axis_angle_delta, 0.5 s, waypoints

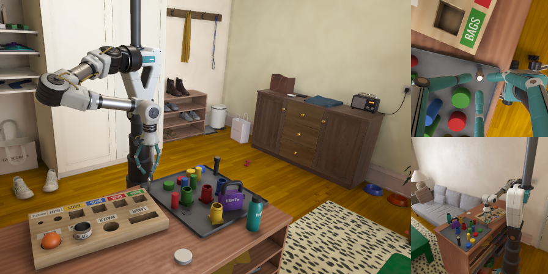R 353 -243 100, 0 0 -100, -89 45 0, 30, tips 0 -22 199, 19 11 199, -18 10 199. Base. Camera 1262 -1061 738, -56 75 -35, 78 62 8

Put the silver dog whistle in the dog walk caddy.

position: 0.0 0.0 -3.6; rotation: -0.11 -0.99 0.12 0.3; gripper: 3.0; thumb: 0.0 0.1 0.0; index: -0.1 0.0 0.0; middle: 0.1 0.0 0.0
base: 0.0 0.0 0.0
